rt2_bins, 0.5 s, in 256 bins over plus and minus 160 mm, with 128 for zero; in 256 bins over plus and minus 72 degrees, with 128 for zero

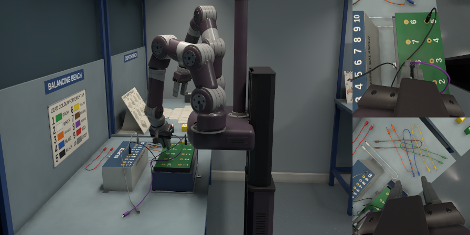R 242 -452 330, 21 -14 -97, -57 -82 -1, 50. L 261 -89 159, -14 -52 -84, -97 26 0, 10. Base. Camera 9 1536 696, 12 -96 -24, -99 -12 -2

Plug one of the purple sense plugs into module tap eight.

0 128 128 128 128 128 128 120 136 115 124 126 127 128 255 128 128 128
